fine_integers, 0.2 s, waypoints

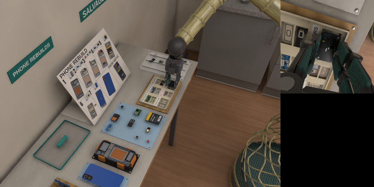R 773 -2 891, 1 0 -100, -98 21 -1, 34. Base. Camera 720 1119 1904, 14 -70 -70, -98 -20 0
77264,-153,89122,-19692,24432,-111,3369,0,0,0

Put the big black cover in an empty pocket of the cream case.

77186,-198,88596,-19697,24430,-113,2989,-5,0,-4
